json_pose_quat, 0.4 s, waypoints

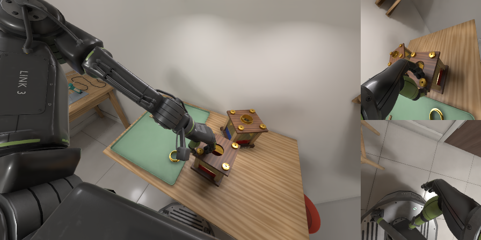R -63 -312 445, 37 52 -77, -37 -67 -64, 96, tips 15 -12 123, 21 106 124, 4 106 125, -13 107 122, -28 104 102. L 322 24 1017, -1 0 -100, -48 88 1, 31, tips 15 -24 124, 24 -70 125, 6 -70 125, -10 -40 66, -21 -39 59. Base. Head 19 48. Camera 94 25 1424, 63 22 -74, 32 -95 0
{"right": {"position": [-0.063, -0.312, 0.445], "rotation": [0.320, -0.907, 0.248, -0.118], "gripper": 0.096, "thumb": [0.015, -0.012, 0.123], "index": [0.021, 0.106, 0.124], "middle": [0.004, 0.106, 0.125], "ring": [-0.013, 0.107, 0.122], "little": [-0.028, 0.104, 0.102]}, "left": {"position": [0.322, 0.024, 1.017], "rotation": [0.004, 0.249, -0.969, -0.003], "gripper": 0.031, "thumb": [0.015, -0.024, 0.124], "index": [0.024, -0.070, 0.125], "middle": [0.006, -0.070, 0.125], "ring": [-0.010, -0.040, 0.066], "little": [-0.021, -0.039, 0.059]}, "base": [0.000, 0.000, 0.000], "head": [0.329, 0.837]}

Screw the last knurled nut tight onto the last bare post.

{"right": {"position": [-0.064, -0.312, 0.445]}, "left": {"position": [0.322, 0.023, 1.016], "gripper": 0.021, "thumb": [0.015, -0.029, 0.124], "index": [0.024, -0.064, 0.125], "middle": [0.006, -0.064, 0.125], "little": [-0.021, -0.039, 0.058]}}
